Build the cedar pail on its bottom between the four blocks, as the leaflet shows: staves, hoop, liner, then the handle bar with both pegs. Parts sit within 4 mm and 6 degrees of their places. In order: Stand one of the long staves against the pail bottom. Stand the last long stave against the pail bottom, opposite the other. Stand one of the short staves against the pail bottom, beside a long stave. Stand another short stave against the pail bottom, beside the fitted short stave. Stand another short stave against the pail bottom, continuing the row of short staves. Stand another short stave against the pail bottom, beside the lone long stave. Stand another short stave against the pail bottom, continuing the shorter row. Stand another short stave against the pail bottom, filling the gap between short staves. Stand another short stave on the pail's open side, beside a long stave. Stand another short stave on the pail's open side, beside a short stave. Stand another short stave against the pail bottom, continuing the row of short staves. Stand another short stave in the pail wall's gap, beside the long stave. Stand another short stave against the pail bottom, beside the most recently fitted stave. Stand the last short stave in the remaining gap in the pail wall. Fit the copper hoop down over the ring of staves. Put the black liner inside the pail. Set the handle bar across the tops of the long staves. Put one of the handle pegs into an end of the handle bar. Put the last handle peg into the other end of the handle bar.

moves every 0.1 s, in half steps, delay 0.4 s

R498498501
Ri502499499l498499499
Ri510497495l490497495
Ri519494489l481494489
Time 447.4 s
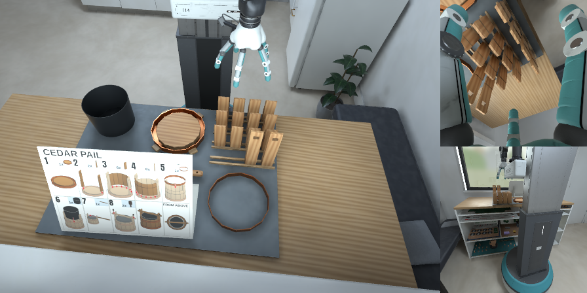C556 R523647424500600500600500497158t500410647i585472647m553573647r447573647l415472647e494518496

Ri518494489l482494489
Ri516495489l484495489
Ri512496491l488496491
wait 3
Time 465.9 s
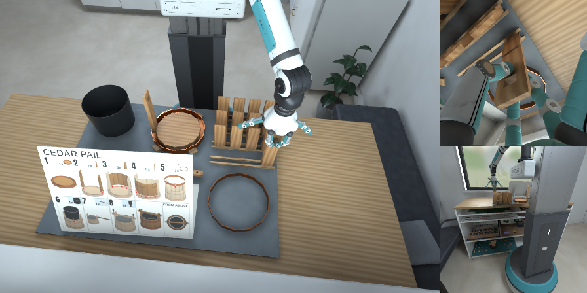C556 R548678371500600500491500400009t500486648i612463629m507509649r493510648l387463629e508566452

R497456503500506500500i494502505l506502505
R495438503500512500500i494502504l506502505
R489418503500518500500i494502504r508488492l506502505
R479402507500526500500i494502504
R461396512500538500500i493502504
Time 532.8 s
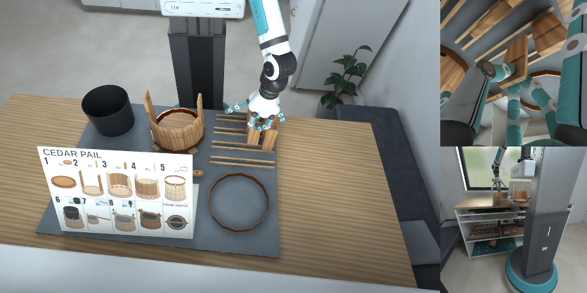C556 R534678390488599501493500400007t500488647i598468641m507510646r494509647l400467639e506553459

R488366505500484500500l500500499
R474374511500482500500l503501501
R456384517502480499500l505502503
R435402525502476499500
R417420531500472500500
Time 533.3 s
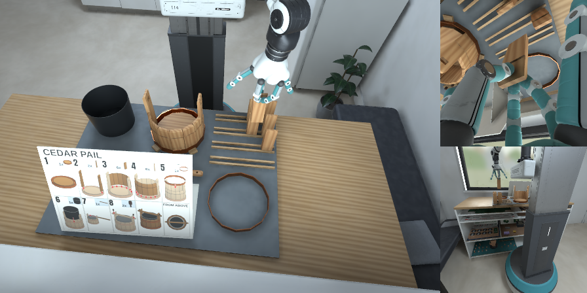C556 R534644390489599500503500400007t500488647i597468642m507510646r494509647l405469642e500538471

R400442538500468500500
R388460545500466500500
R379478547500466500500
R374490548501466502500
R372496549501466502500
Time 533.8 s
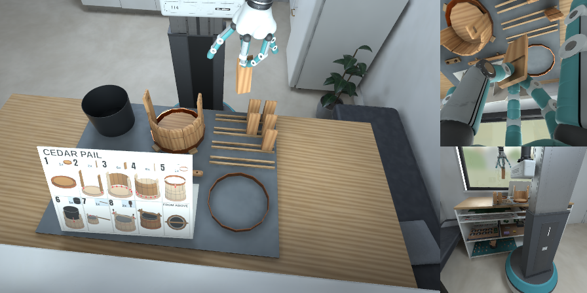C556 R517617396490599497527500404007t500488647i597468642m507510646r494509647l409471645e489525486

R372498549499468502500
R372498549499468502500
R372500549499466502500m495490494r505488493l501500500
R374508548499468502500
R381520546499470502500
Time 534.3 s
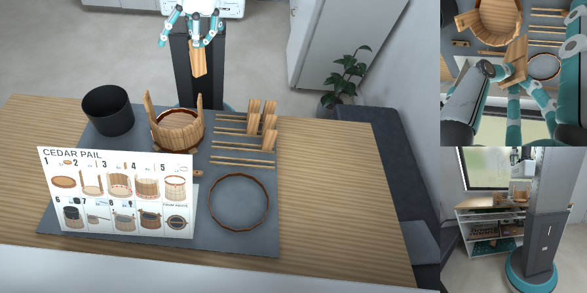C556 R484613408492599494557500418007t500488647i597468642m507510646r494509647l410471645e476517505

R398540538499474502500
R417560531499478504500
R438586522501484504500
R458606515499490502500
R477622508
